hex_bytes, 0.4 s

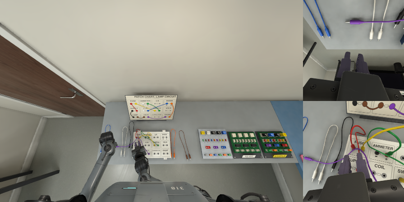R -114 894 -26, -24 77 60, 93 0 38, 17. L -318 891 -74, -13 89 -44, 96 0 -27, 17. Base. Head 0 69. Camera 1016, 0 93 36, 100 0 0

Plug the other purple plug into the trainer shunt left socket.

86698656C7964E0890D138A986E86B9AE7A9B23D16800800800800800
